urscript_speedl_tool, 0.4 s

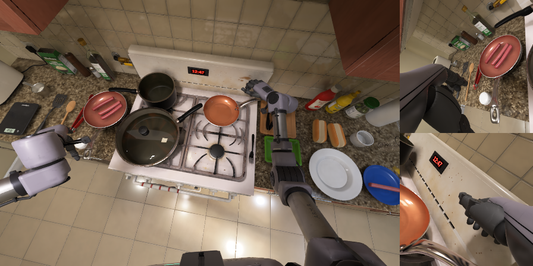R 284 685 492, -16 93 34, -43 -38 82, 0, tips 64 95 79, 24 80 105, 5 84 111, -14 78 106, -33 68 91. L -479 523 157, -28 95 -15, 56 3 -83, 96, tips 15 12 123, 26 -105 124, 5 -106 125, -16 -106 122, -40 -102 103. Base. Camera 818, 0 93 36, 100 0 0

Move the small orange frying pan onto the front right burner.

speedl(in_tool([0.001, 0.009, 0.014, 0.00, 0.01, -0.02]), a=5) # right
rq_move(255) # right
set_thumb([0.000, 0.000, 0.000]) # right
set_index([0.000, 0.000, 0.000]) # right
set_middle([0.000, 0.000, 0.000]) # right
set_ring([0.000, 0.000, 0.000]) # right
set_little([0.000, 0.000, 0.000]) # right
speedl(in_tool([0.000, 0.000, 0.000, 0.00, 0.00, 0.00]), a=5) # left
rq_move(0) # left
set_thumb([0.000, 0.000, 0.000]) # left
set_index([0.000, 0.000, 0.000]) # left
set_middle([0.000, 0.000, 0.000]) # left
set_ring([0.000, 0.000, 0.000]) # left
set_little([0.000, 0.000, 0.000]) # left
set_base([0.000, 0.000, 0.000])
